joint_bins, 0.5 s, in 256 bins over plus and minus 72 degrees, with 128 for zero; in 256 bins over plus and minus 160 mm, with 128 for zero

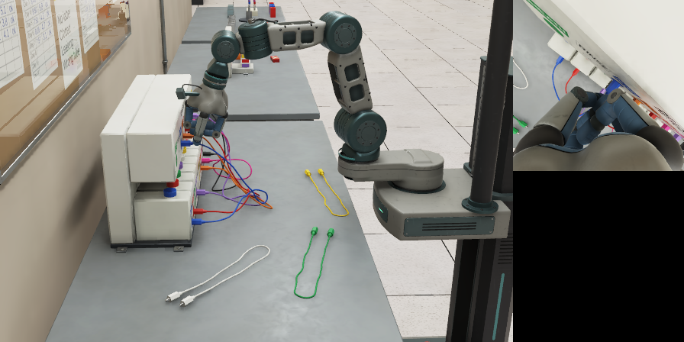R joints -1 -11 8 94 11 61 97, 658 60 222, 31 -3 -95, -9 -100 0, 0, tips 0 7 149, -23 0 93, 0 23 157, 16 0 121. Torso joints 575. Base. Camera 565 1698 789, -3 -93 -37, -100 4 -1

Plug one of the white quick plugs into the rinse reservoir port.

128 128 128 128 128 128 128 5 128 128 126 128 128 128 128 133 130 128 128 128 128 128 128 128
